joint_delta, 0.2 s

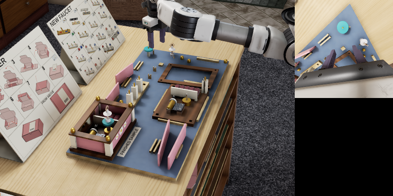R joints -29 101 98 80 -103 -84 -36, 823 -111 107, -1 0 -100, -24 -97 1, 53. Torso joints 656. Base. Camera -72 1401 1060, 44 -69 -57, -86 -52 -2

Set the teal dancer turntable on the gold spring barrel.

R580481517363504494451500
